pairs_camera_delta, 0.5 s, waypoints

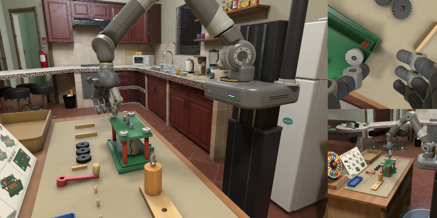R -244 0 925, 0 97 26, -80 -16 58, 44, tips 0 -35 176, 30 32 178, 0 33 178, -30 32 178. Base. Camera 412, 0 -96 -26

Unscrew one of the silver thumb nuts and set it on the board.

position x=-20 y=+9 z=-34 rotation rx=+0.2 ry=+0.2 rz=+0.4 grip=-2 thumb thumb_x=+0 thumb_y=+2 thumb_z=+0 index index_x=+0 index_y=+0 index_z=+0 middle middle_x=+0 middle_y=+1 middle_z=+0 ring ring_x=+0 ring_y=+0 ring_z=+0 | base forward=+0 left=+0 turn_left=+0.0
